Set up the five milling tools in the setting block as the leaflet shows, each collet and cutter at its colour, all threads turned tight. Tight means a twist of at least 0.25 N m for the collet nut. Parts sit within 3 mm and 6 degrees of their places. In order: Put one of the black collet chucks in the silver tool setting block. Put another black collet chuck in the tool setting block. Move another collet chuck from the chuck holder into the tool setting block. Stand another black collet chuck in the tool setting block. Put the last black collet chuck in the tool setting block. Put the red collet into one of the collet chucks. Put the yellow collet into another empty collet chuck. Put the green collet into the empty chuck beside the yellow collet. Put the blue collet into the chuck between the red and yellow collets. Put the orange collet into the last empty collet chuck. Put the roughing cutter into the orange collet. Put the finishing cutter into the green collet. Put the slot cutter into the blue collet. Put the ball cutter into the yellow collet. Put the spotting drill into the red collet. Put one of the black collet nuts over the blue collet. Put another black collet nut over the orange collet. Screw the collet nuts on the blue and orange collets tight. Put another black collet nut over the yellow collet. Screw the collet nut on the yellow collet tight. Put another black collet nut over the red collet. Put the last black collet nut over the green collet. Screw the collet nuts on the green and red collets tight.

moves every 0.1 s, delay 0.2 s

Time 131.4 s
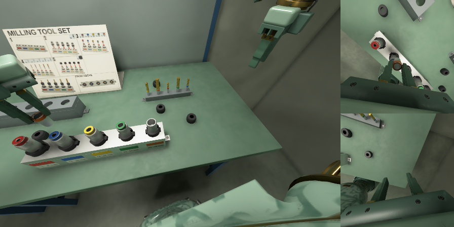C551 R568544334500600501577500564049e619512288 L425557293499600501575501566024e377515240

L559499505500515499500
L560499506500515499500
L560499506500515499500
L560499506500515499500
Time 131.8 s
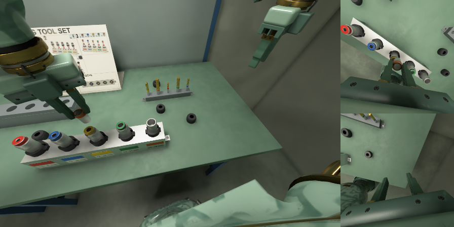C551 R568544334500600501577500564049e619512288 L450557295498600500588501548024e389512257

L559500505500514499500
L559500505500514499500
L556501505500514498500
L542508503501511498500
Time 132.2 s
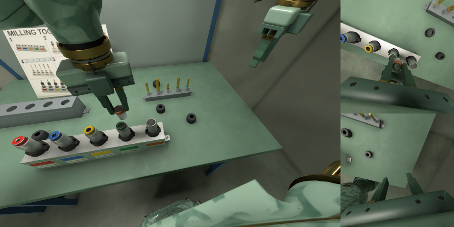C551 R568544334500600501577500564049e619512288 L474557298498600500596502529024e408510270

L525515501501506499500
L511512500500503499500
hold
hold
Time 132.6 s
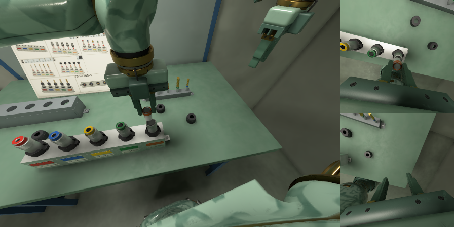C551 R568544334500600501577500564049e619512288 L486561299499600501598501519024e417512276

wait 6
L500500500
hold
hold
L500499500
hold
L500500499
L500505498e499508502
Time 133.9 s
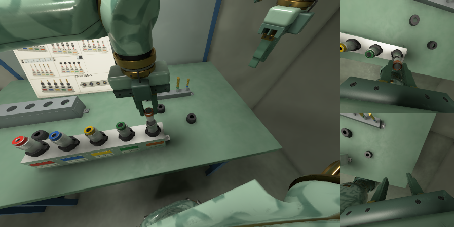C551 R568544334500600501577500564049e619512288 L486561299500600500598500518024e417512276

L500512498
L500516498
L500519499501500500500
L500518499
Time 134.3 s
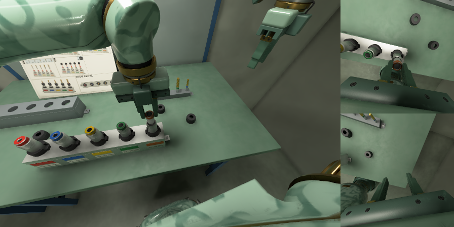C551 R568545334500600501577500564049e619512288 L486566299500600500598500518024e417517277

L500515499
L500508499
L500502500
hold
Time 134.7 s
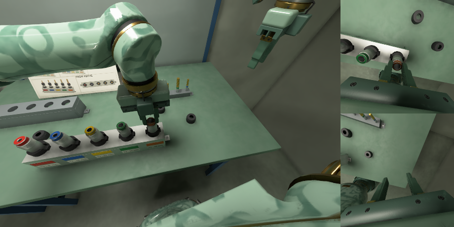C551 R568545334500600501577500564049e619512288 L486572299500600501598500518024e416520278

hold
L500502500500500500519
hold
hold
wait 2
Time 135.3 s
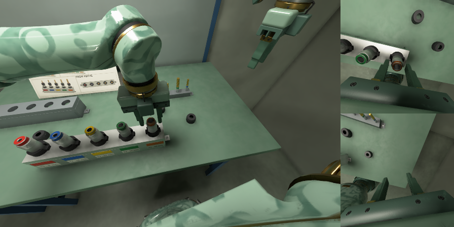C551 R568545334500600501577500564049e619512288 L486573299500600501598500518043e416521278

hold
hold
R491503502500499500488e495503508 L499489499
R480506505500498500500e489502515 L496478498500499500500
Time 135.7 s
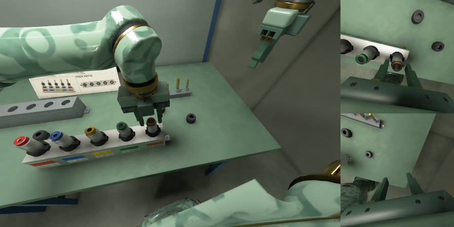C551 R568545334500600501577500564049e619512288 L486573299500600501598500518043e416521278

R467511510500497500500 L481475495500494500500
R457514513500497500500 L464478490500489500500
R451515514500496500500 L453483487500486500500
R451516514501496500500 L449487486500485500500
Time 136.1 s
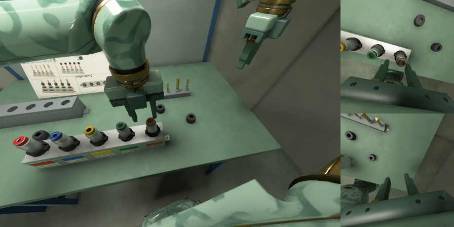C551 R555549338500600500575500567037e611511297 L479564297500600501597500526043e409515273

R452516514501496501500 L448490485499484500500
R451516514501496501500 L448490485499484500500
R450516515501496501500 L447490485499484501500
R450516515501495501500 L447490485499484501500
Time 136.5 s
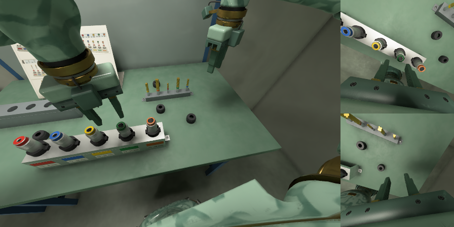C551 R535556345501600500571499571037e596509308 L457559291501600501588499547043e391514260

R451516514501495501500 L448491485500484501500e469503459
R452516514501496501500 L448491485500485500500
R451516515501496501500 L447490485499485500500
R451516515501496501500 L447490485499484501500
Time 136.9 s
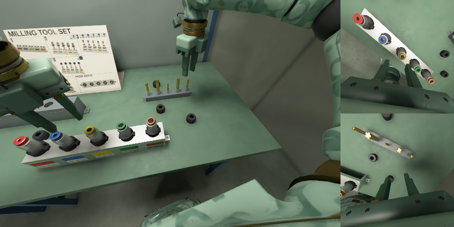C551 R514563351500600500566500575037e577511317 L435555285500600502575499566043e378515242

R452516515501496500500 L448490486499484501500
R454515514501496500500 L448490486500484501500
R463512511501497501500 L447491485500484501500
R474508508501498501500 L447491485499484501500
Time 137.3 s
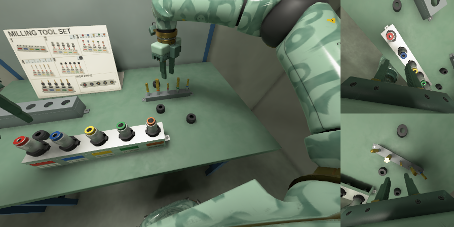C551 R493570358501600500561500579037e555517321 L413550280500600501558499582043e370517223

R487504505 L449490486499484501500
L451490486499485501500
R500499500 L460493489500488501500
L471495492500491501500
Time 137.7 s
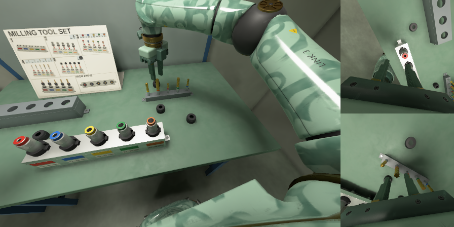C551 R486572360500600500560500580037e547520320 L391546274500600501538499593043e368519210

L484497496
hold
L500499499
hold
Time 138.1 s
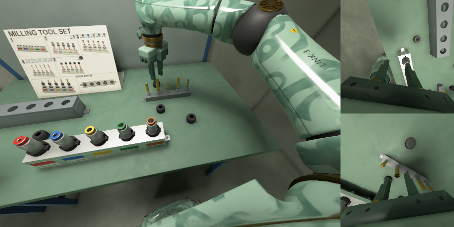C551 R486572360500600500560500580037e547520320 L383545272500600501530499595043e368520207

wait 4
R500499500
R499499500
hold
hold
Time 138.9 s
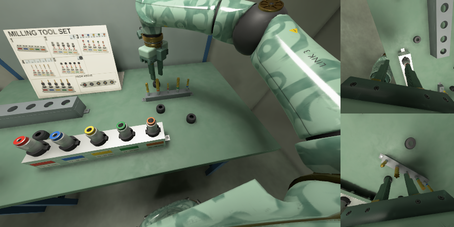C551 R486572360500600500560500580037e547520320 L383545272500600501530499595043e368519207

hold
R500509500
R499519499
R500527499
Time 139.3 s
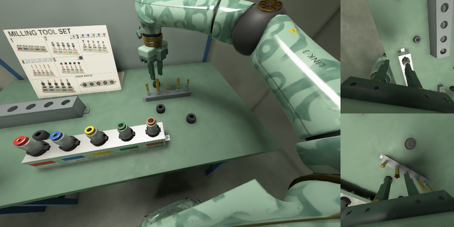C551 R486573360500600500560500580037e547520321 L383545272500600501530499595043e368519207

R500529499
R500527500
R500523500
R501514499501500500500
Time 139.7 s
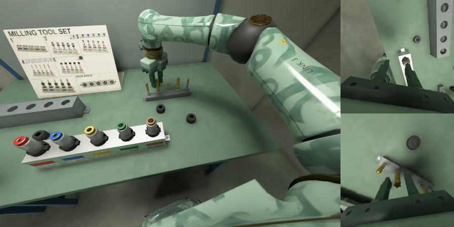C551 R486585360500600500560500580037e547527322 L383545272500600501530499595043e368519207

R501504499
hold
hold
R500499500500500500463
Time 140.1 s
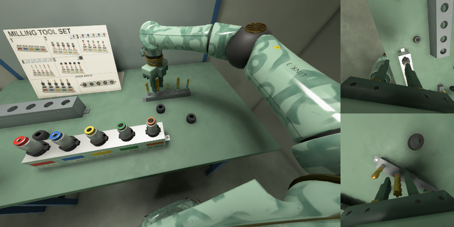C551 R486589360500600501560499580037e547529322 L383545272500600501530499595043e368519207

hold
hold
hold
hold
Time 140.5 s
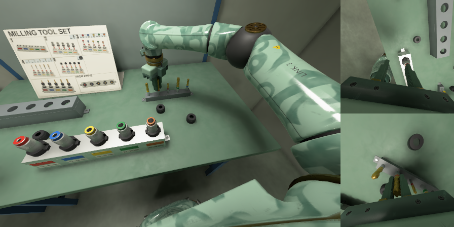C551 R486589360500600501560499580015e547529322 L383545272500600501530499595043e368519207

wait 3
R500489499
R500477498
R501464490e505476497
R500458478e510470495
R501462464e514470495
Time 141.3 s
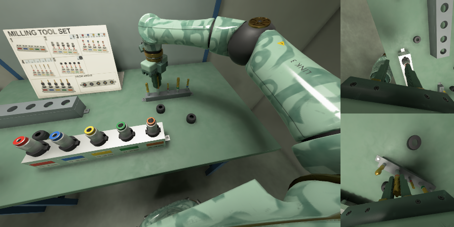C551 R486581359500600501560499580015e548523321 L383545272500600501530499595043e368519206

R501470454e516472494
R501474450
R501474449
R501475448
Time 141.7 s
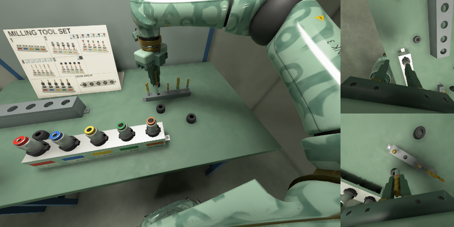C551 R486567341500600502560498580015e555511319 L383545272500600501530499595043e368519206

R501474448
R501474448
R500474448
R500476448
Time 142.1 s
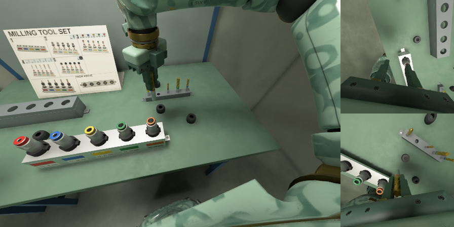C551 R486557320500600502560499580015e558500314 L383545272500600501530499595043e368519207

R500480451
R501495464499500500500
R501509480
R501510492
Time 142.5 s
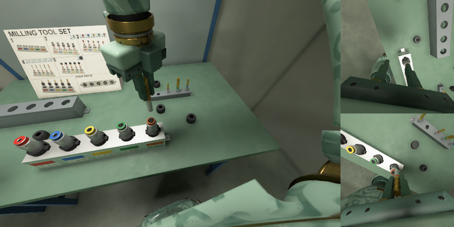C551 R486550301500600502560499580015e558492309 L383545272500600501530499595043e368520207

R500504497
hold
hold
hold
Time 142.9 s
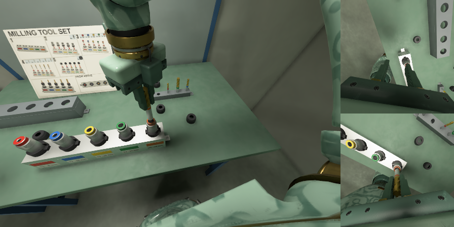C551 R486553299500600501560499580015e557492309 L383545272500600501530499595043e368519207

hold
hold
R500504500
R500509501
R500511501
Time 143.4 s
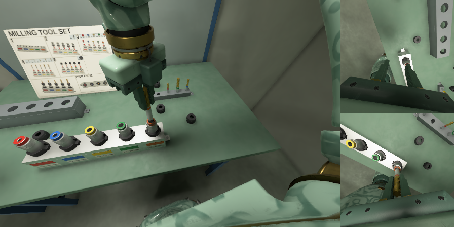C551 R486554299500600501560499580015e557493310 L383545272500600501530499595043e368520207

R501510500
R501513499
R500518500
R500520500
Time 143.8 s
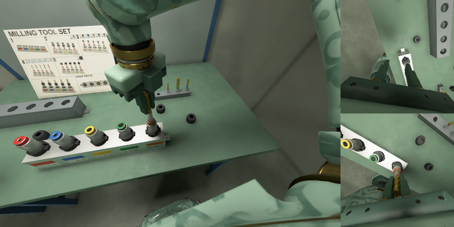C551 R486559299500600501560499580015e557496311 L383545272500600501530499595043e368520207

R500517500
R501510499
hold
hold
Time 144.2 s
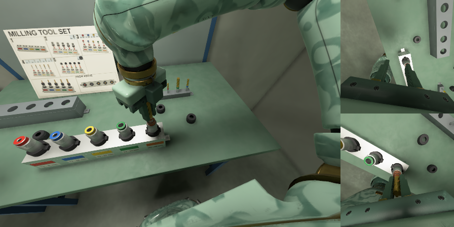C551 R486566300500600501560499580015e556499313 L383545272500600501530499595043e368520207

hold
R500503500500500500518
hold
hold
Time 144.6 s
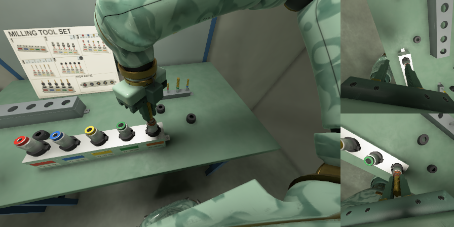C551 R486566300499600501560499580017e556499313 L383545272500600501530499595043e368520207

hold
hold
R501499499
hold
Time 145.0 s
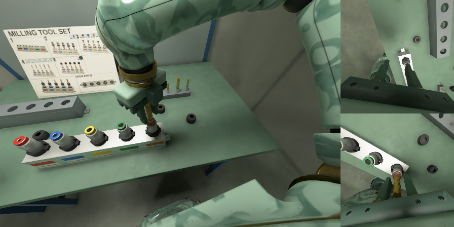C551 R486566300500600501560499580033e556499313 L383545272500600501530499595043e368520207

hold
hold
R500488499
R500475500
R500460500
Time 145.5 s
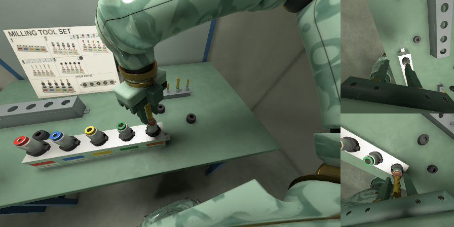C551 R486565299500600501560499580033e556498313 L383545272500600501530499595043e368519207

R501453503
R507463518
R513481534500500499503
R517503545
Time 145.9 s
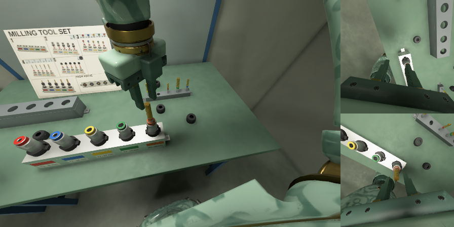C551 R487548303499600501560499580033e559491309 L383545272500600501530499595043e368520207

R518517548500500500500
R518523548
R519523548
R519524548
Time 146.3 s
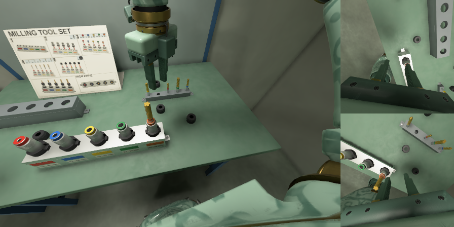C551 R494552322499600500560500580036e566499313 L383545272500600501530499595043e368520207

R518524548
R518524549
R518523549
R518523548
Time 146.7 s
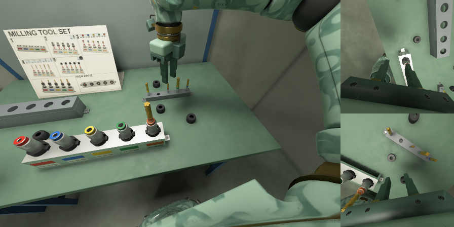C551 R502562343500600500560500580036e570510317 L383545272500600501530499595043e368520207

R517522546
R514519537
R510513526
R505506514
